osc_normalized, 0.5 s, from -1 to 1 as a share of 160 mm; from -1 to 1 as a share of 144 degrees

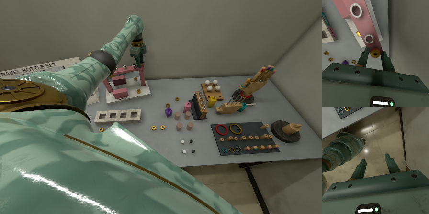R 332 -378 272, -1 0 -100, 51 -86 0, 54. L 544 516 215, 0 1 -100, 96 29 0, 35. Base. Head 35 56. Camera 94 41 665, 46 32 -83, 57 -82 0

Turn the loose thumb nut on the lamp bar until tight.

[0.000, 0.000, 0.000, 0.000, 0.000, 0.000, 0.01, 0.003, 0.000, 0.001, -0.001, 0.001, 0.081, 0.36, 0.000, 0.000, 0.000, 0.000, 0.000]
